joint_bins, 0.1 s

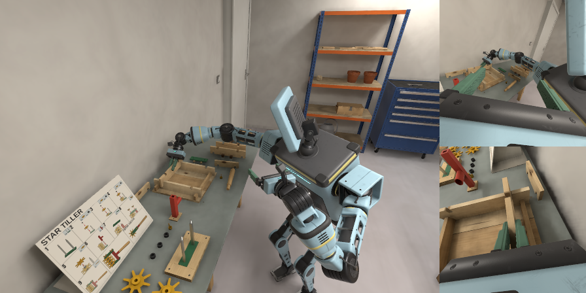R joints -48 117 59 40 -19 65 -83, 632 -589 92, 59 50 -63, 65 -76 0, 13. L joints 100 28 -23 102 -56 72 -26, 453 69 407, -18 -98 -7, -98 19 -3, 110. Torso joints 342. Base. Camera 976 642 927, -43 -76 -48, -87 50 -1

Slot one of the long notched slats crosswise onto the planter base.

128 128 128 128 128 128 128 0 128 128 128 128 128 128 128 255 128 128 128 128
